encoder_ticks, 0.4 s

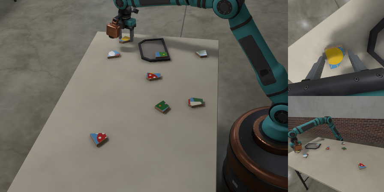R joints 6 32 73 0 75 -88, 953 -101 800, 0 0 -100, -99 14 0, 64. Camera 210 1462 1777, 30 -72 -63, -93 -37 -1
2121,2410,2873,2049,2907,1042,64

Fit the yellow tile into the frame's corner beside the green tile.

2121,2407,2867,2049,2916,1045,38
